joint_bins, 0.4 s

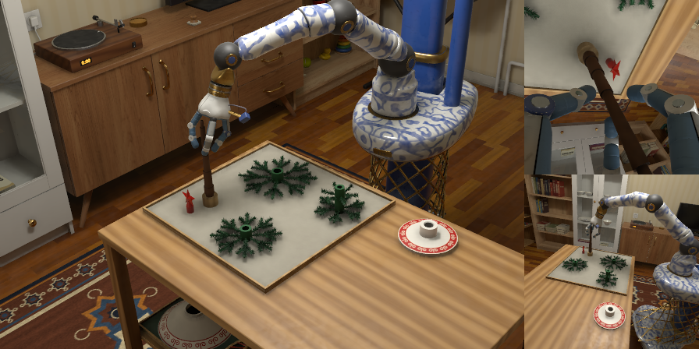R joints 13 47 -28 63 28 55 -15, 653 -285 192, 34 -15 -93, 83 -41 37, 41, tips 0 -29 146, 25 14 147, -25 14 147. Torso joints 462. Base. Camera 1951 726 1123, -71 -46 -53, -51 86 -5

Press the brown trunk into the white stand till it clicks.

128 128 129 130 128 126 127 74 128 128 128 128 128 128 128 128 128 128 128 128 128
